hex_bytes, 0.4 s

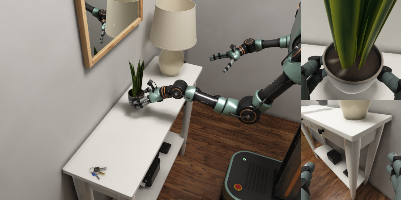R 445 985 1572, -86 38 -35, -38 -2 92, 126, tips 0 -75 146, 12 74 147, -12 74 147. L -53 911 1124, -84 47 28, 32 0 95, 71, tips 0 47 145, 12 -43 147, -12 -41 146. Camera 984, 1 63 77, 100 -2 0

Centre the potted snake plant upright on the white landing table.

80080080080080080000080080080080080080080080080067E9436BB7718038348D1800800800800800800800800800
